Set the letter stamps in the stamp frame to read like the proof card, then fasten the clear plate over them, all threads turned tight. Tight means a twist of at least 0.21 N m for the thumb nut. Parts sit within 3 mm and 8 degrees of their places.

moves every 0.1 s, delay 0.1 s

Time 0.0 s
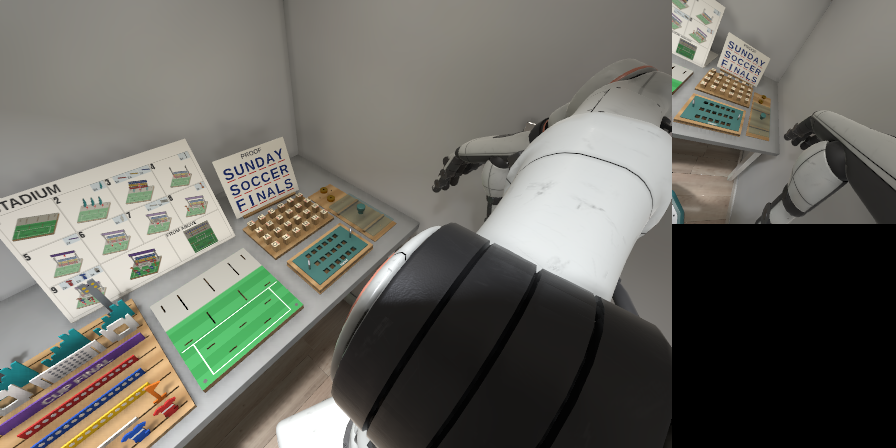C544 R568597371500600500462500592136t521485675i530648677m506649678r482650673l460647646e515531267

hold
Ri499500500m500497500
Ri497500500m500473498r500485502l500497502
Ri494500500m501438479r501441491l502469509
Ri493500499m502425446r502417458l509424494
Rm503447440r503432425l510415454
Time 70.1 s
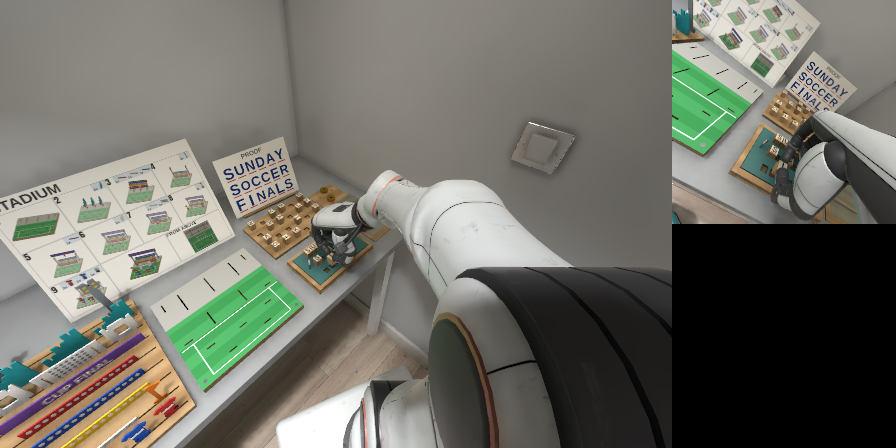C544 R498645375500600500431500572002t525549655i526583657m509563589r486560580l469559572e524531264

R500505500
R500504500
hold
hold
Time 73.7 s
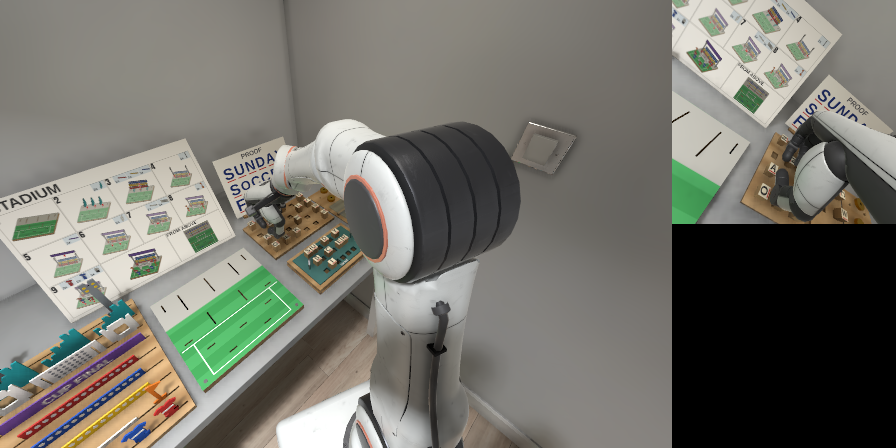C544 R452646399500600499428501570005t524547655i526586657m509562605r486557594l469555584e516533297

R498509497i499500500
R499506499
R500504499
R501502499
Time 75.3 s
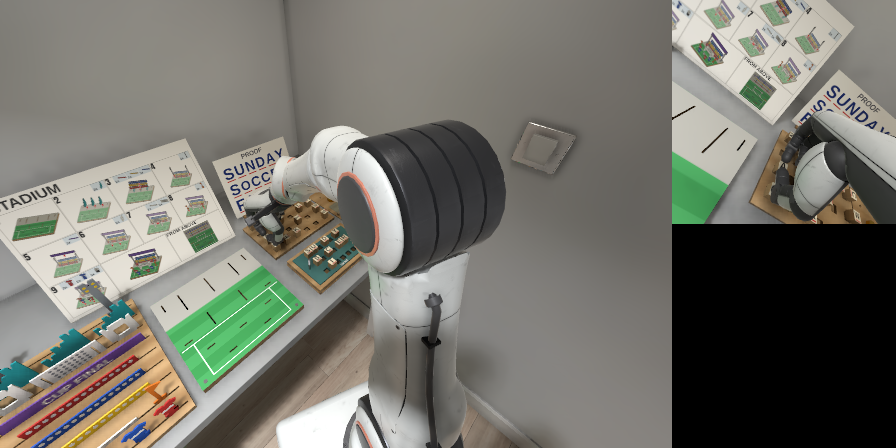C544 R451650398500600499428501570002t525549654i526582657m509562599r486557589l470557579e515533298

R503477498m500500496r500501496l500501497
R513469496m500500496r500501496l500501497
R526466493m500500496r500501496l500501497
R540472490500501500500m500500496r500501496l500501497
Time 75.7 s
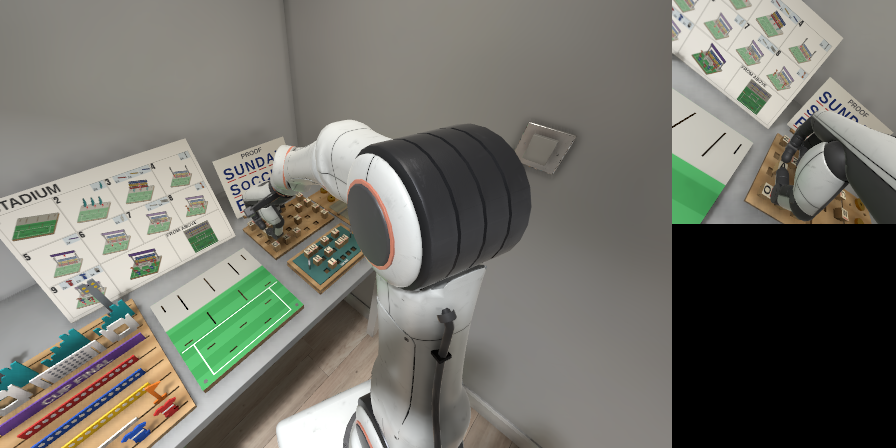C544 R454640397500600500428500570002t525549654i526582657m509562594r486558584l470558575e519531290

R548483487
R551492486m500501497r499502498l500501498
R552497486499501500500
R553501486
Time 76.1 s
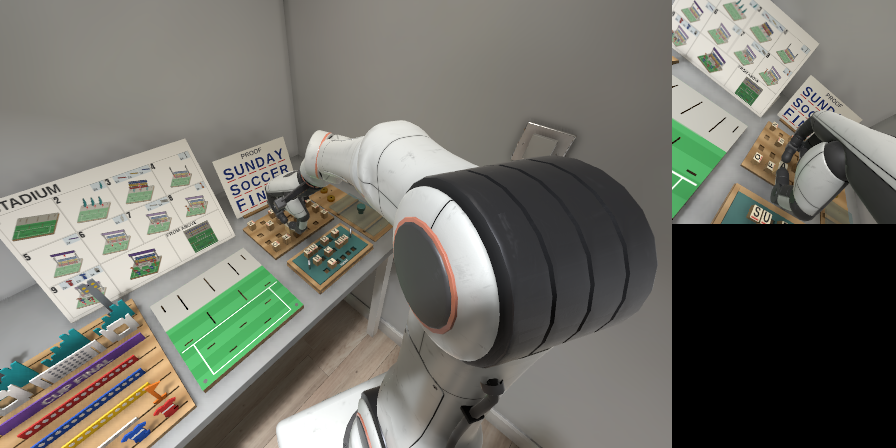C544 R472633393499600501429499570002t525549654i526582657m509562590r486559580l469559573e524530280

R553503486499501499500
R551506487
R547510487
R534515491
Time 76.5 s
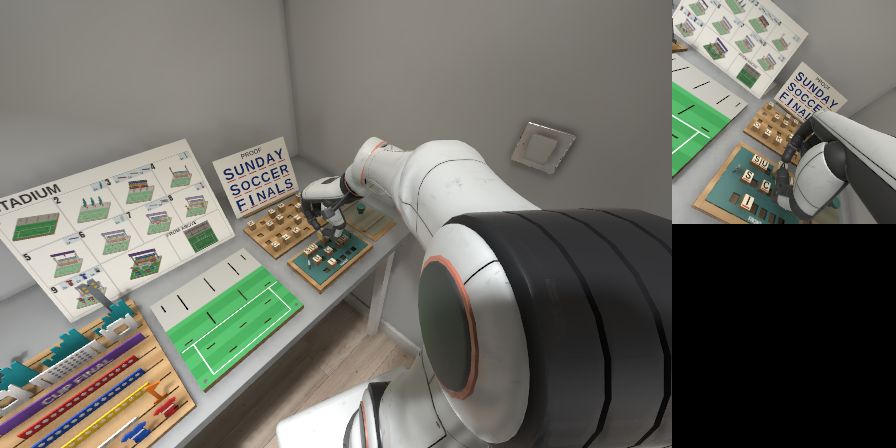C544 R496634386499600501430498571002t525549654i526582657m509563589r486560580l469560572e524530270

R518517495499501498500
R507512498
R503504499
hold
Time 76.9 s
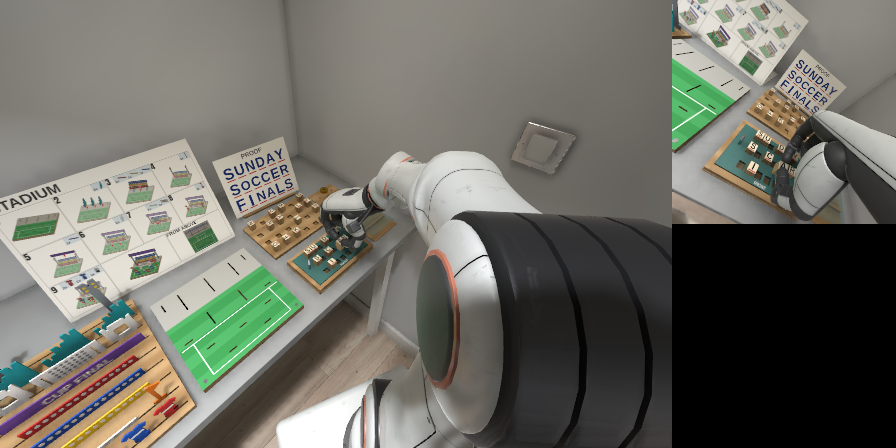C544 R503640384500600500431499572002t525549654i526582657m509563589r486560580l469560572e524530271

hold
R503504496
R505508493
R504511494
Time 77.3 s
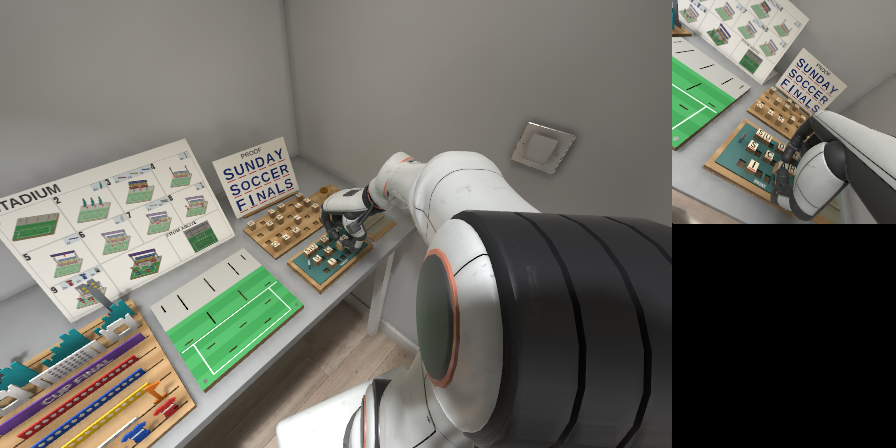C544 R504640384500600500431500572002t525549654i526582657m509563589r486560580l469560572e524530271

R502511498
R501509499
R500506500
R500504500
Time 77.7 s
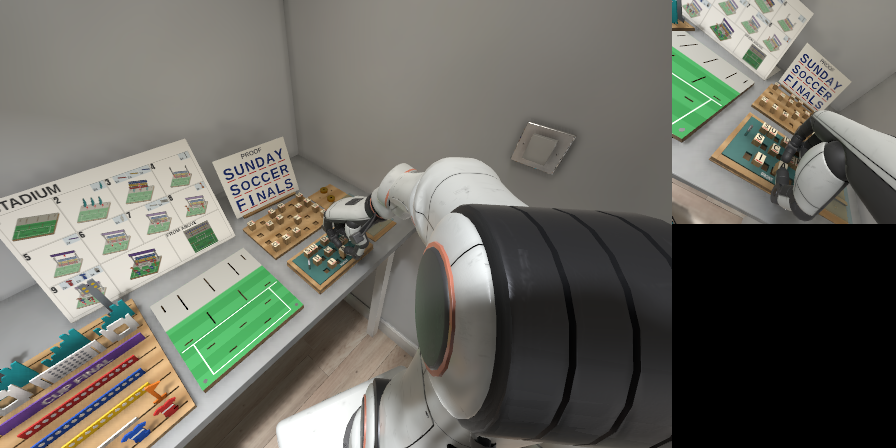C544 R505645382500600500431500572002t525549654i526582657m509563589r486560580l469560572e524530273

R500504500
hold
hold
hold
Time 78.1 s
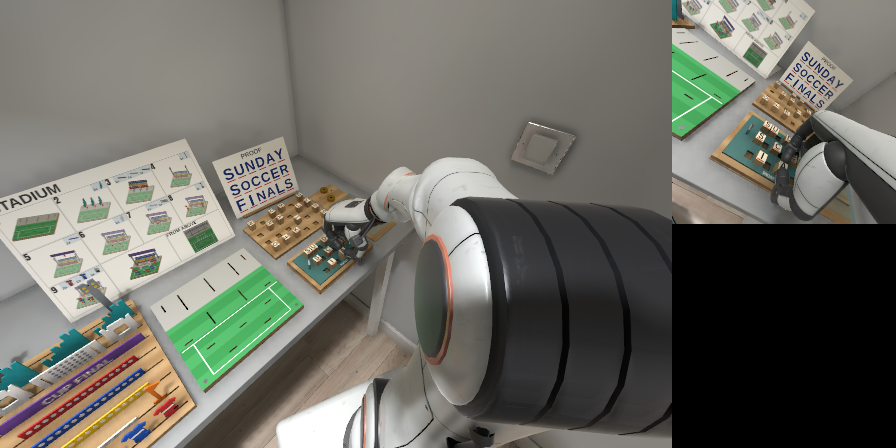C544 R505647382500600500431500572002t525549654i526582657m509563589r486560580l469560572e524530273

R500502500
R500505500
R500506500
R501504501t500505498i500496499m500501500
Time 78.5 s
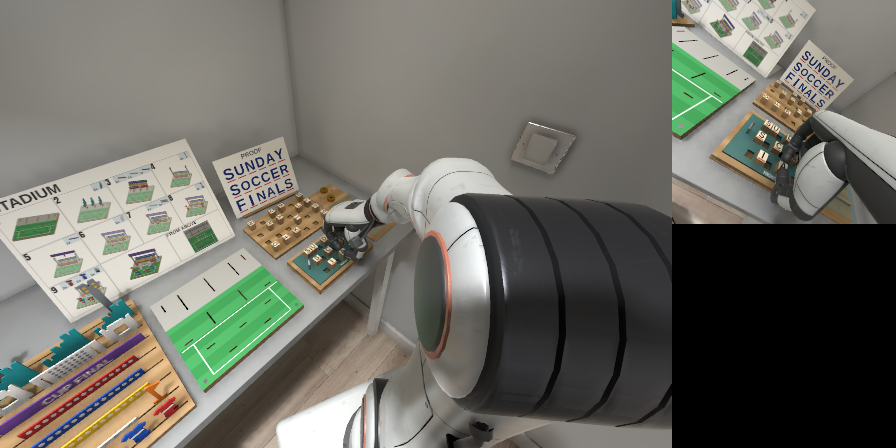C544 R505648382500600500431500572002t525549654i526582657m509563589r486560580l469560572e524530274

Rt500502499i500499499
R500500500t500499500i500501500m500499500
Rt500498500m500499500
Ri500502500
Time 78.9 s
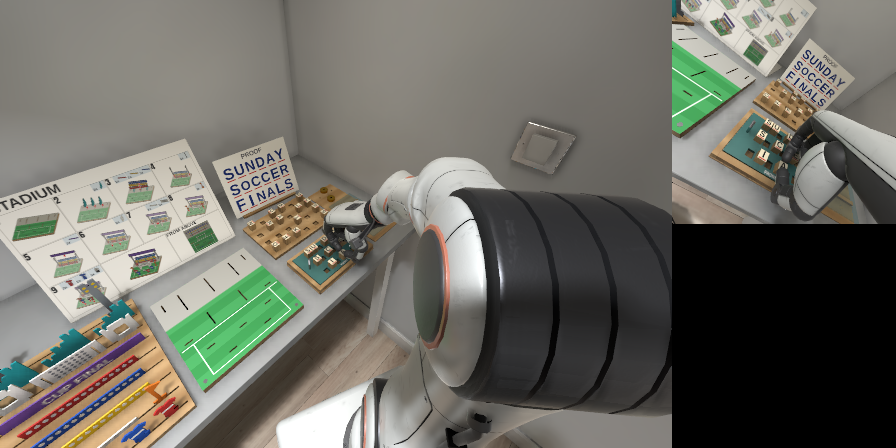C544 R505649383500600500431500572003t524548654i526583657m509563589r486560580l469560572e524530275

Rt500499500i500502500m500499505r500498503l500499502
R500497500m500498510r500497509l501497507
R500488500m500499512r500498508l501498505
R499479502m500500509l501498508
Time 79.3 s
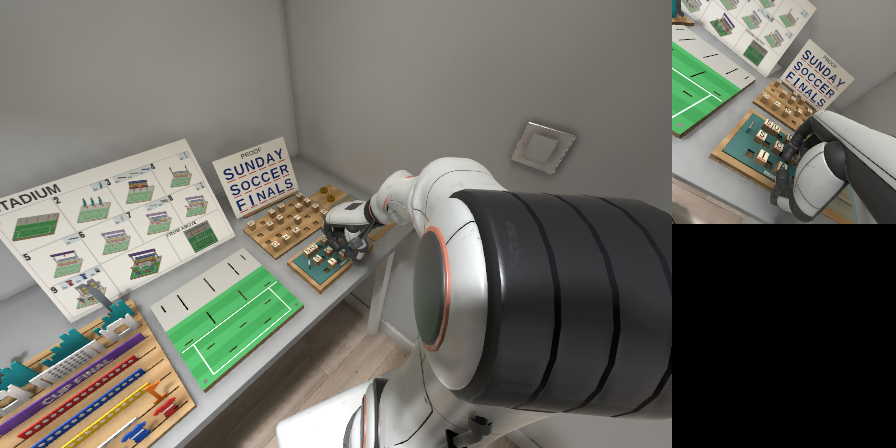C544 R505647383500600500431500572004t524547654i526585657m509561599r486557587l469557578e524530274

R490477516m500502505r500500503
R479481532499499500500m500500503r500500503l501498504
R473489542m500500502r500500503l501500502
R471494546500499501500m500500502r500500503l501500502
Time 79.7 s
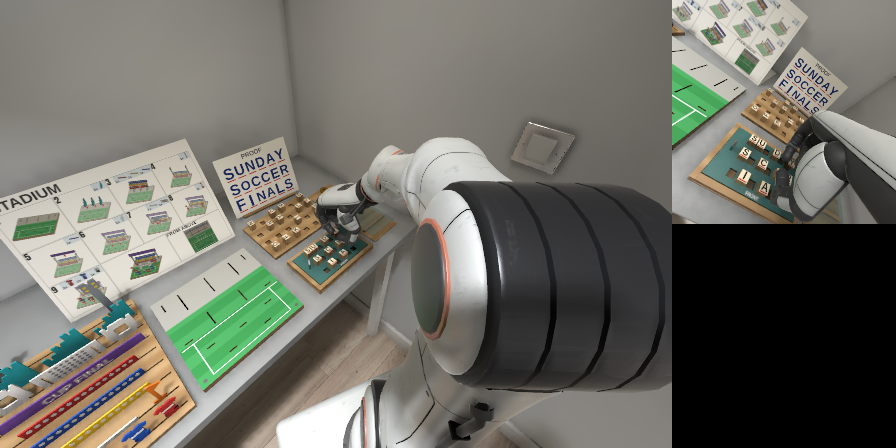C544 R497639394501600499430501572005t524547654i526585657m509561604r486557591l470555583e524530282

R470498546501499501500r500500503
R470499545
R469500545
R470501545502499501500
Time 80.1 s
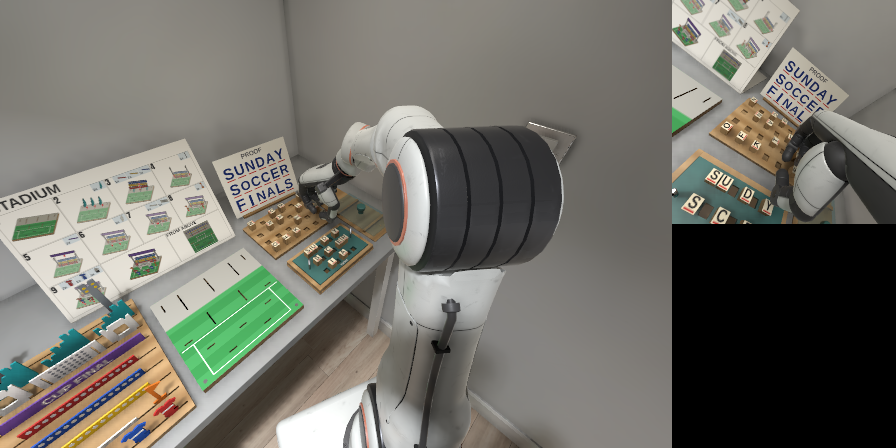C544 R484639414501600498429502571005t524547654i526585657m509562605r486557594l470556585e522533301

R471503545
R472505543
R478509531502500501500
R487511519
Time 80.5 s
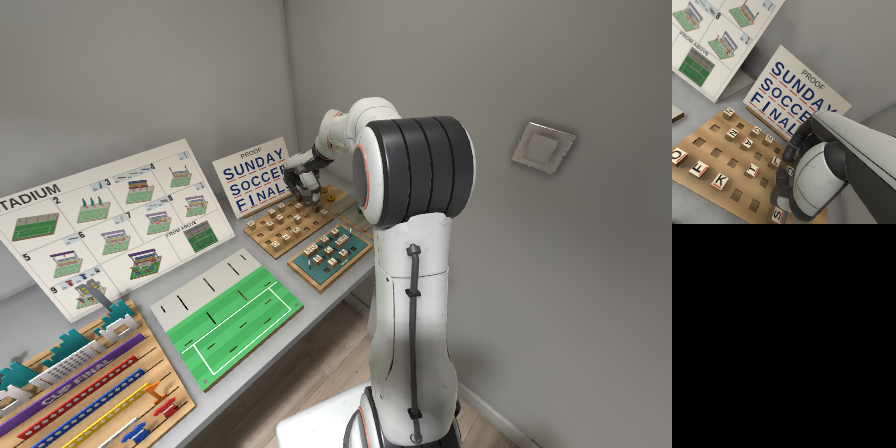C544 R473641431501600498428502570005t524547654i526585657m509562605r486557594l470556585e517540317

R495506508502500501500
R499502502
R501499500
hold
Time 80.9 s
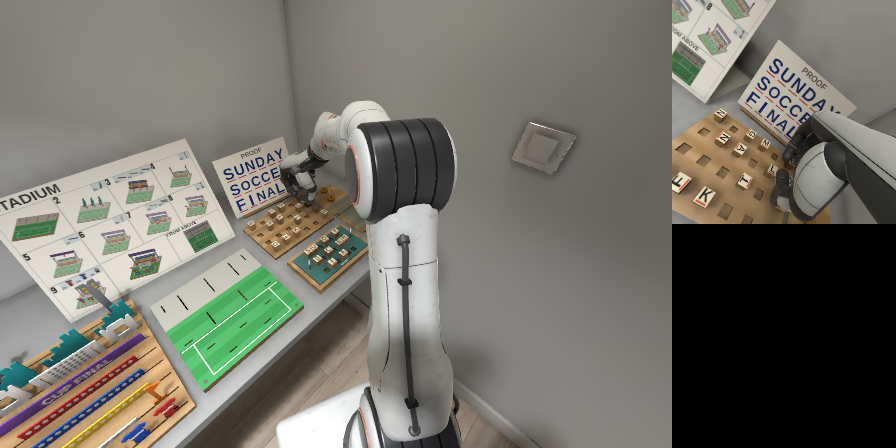C544 R471643434500600499428501570005t524547654i526585657m509562605r486557594l470556585e517542320

hold
hold
R499505497
R497511495
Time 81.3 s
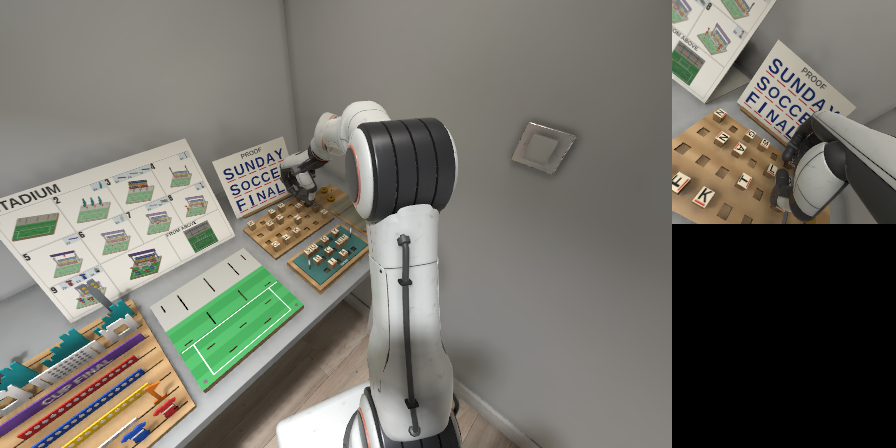C544 R471644433500600500428500570005t524547654i526585657m509562605r486557594l470556585e517542320

R497514495
R499511497
R500508498
R500505499
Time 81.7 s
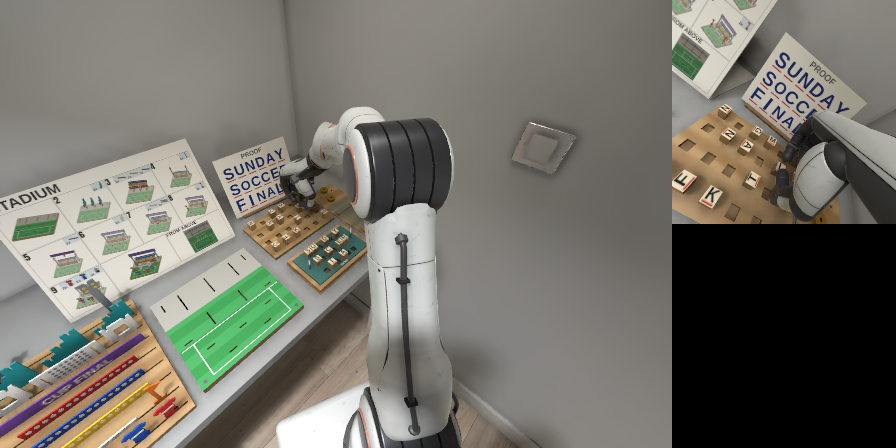C544 R470649432500600500428500570005t524547654i526585657m509562605r486557594l470556585e516542321

hold
hold
Rt500503500i500497500
Rt500505500i500495500
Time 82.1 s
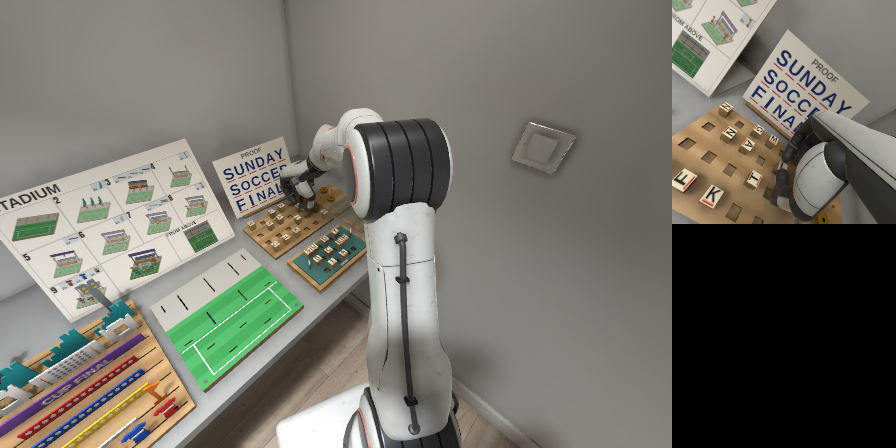C544 R470650432500600500428500570004t524548654i526585657m509562605r486557594l470556585e516542321

Ri500495500
Rt500499500i500499499
Rt501502499i501497498m500500499r500500499l500500499
Rt501504497i501495497m500500496r500500496l500500496
